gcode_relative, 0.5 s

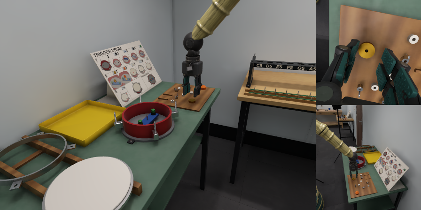R 737 -365 57, 1 1 -100, 99 -17 1, 43. Base. Camera 490 482 417, 41 -80 -44, -90 -43 -6

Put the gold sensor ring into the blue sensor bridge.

G91 G1 X-1.6 Y0.4 Z-13.4
